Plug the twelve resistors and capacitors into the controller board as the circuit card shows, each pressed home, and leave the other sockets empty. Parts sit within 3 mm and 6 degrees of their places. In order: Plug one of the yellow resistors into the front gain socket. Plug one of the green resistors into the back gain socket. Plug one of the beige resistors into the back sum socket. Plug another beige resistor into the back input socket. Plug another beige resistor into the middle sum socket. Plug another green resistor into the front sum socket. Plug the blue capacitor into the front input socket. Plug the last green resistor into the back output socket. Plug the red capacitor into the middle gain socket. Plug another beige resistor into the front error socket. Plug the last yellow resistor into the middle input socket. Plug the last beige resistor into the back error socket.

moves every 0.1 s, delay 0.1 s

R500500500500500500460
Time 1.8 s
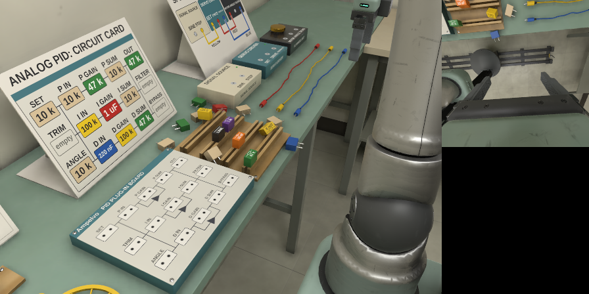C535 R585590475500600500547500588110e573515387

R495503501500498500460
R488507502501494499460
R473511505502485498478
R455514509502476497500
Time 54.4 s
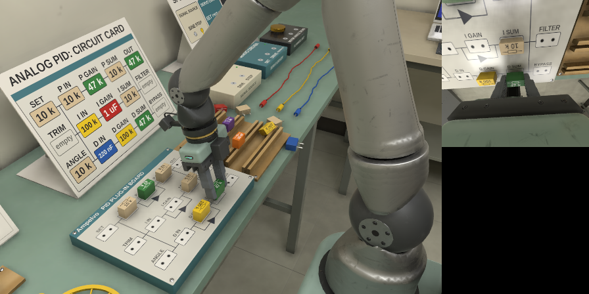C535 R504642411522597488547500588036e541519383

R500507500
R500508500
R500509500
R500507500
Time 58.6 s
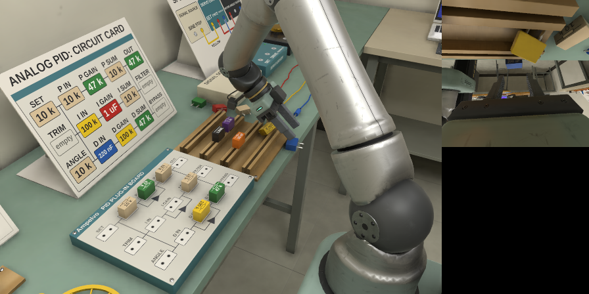C535 R552642469567571478531500595048e534539418

R500507499
R500514499501500500500
R499517500
R500517500
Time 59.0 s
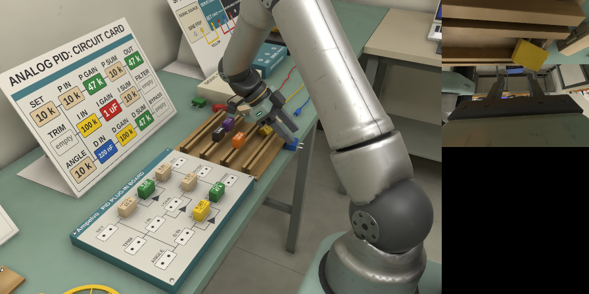C535 R552647469567571478531499595048e532541420

R500513500
R500507500
hold
R500501500
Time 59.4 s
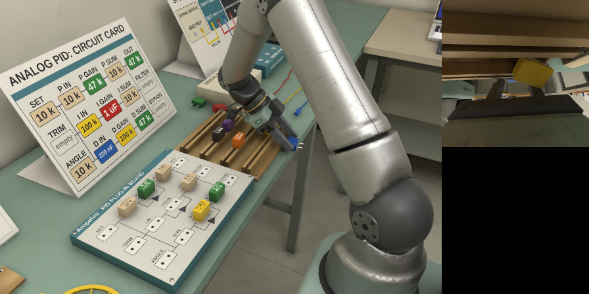C535 R552650469567571478531499595048e531544422

R500500500500500500460
R500500500500500500460
R500500500500500500464
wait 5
R499492498499499501500
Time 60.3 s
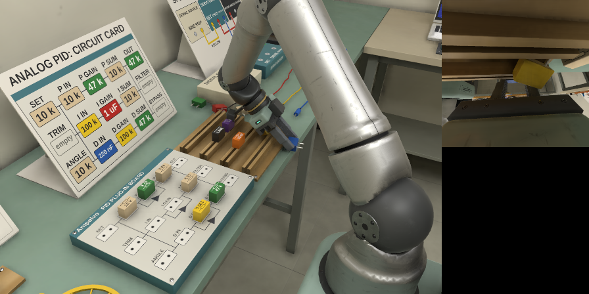C535 R552650469567571478531499595036e531544422

R496483494496496502500
R487477482488488504500
R478475471479480506500
R474476465475476508500
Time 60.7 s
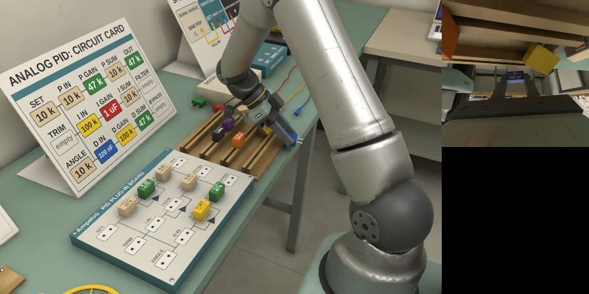C535 R548643463567571478518514598036e534536415

R473481463473475509500
R472484462473475509500
R472486462473474509500
R472488462473474510500
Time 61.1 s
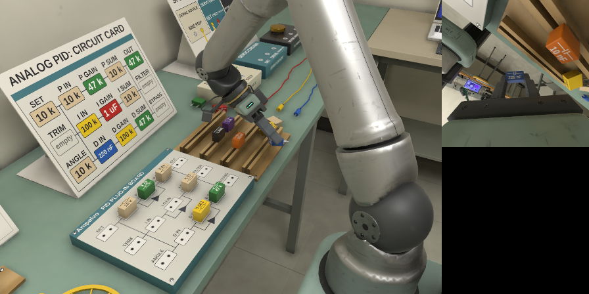C535 R535634447566571476476551583036e537530407

R472489463473474510500
R472490463474474510500
R472492462474475510500
R472493462473475510500
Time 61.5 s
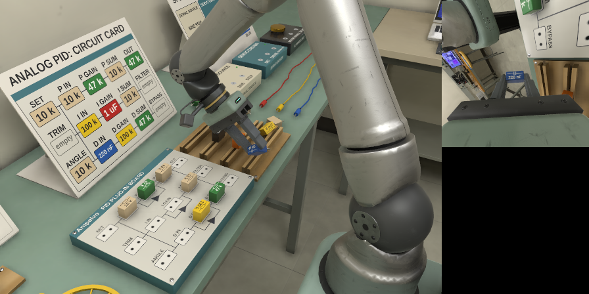C535 R523629430565571474440569539036e537527403

R472494463473474511500
R472495462474474512500
R472496462474475511500
R472498463474475511500
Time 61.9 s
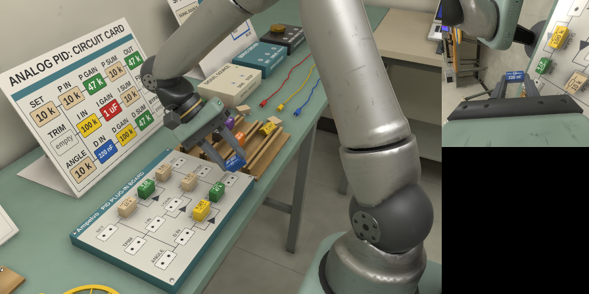C535 R510627413564571471423562483036e535527402

R472500463474474512500e492508507
R472503462474474512500
R472506463475475512500
R473512464476476512500
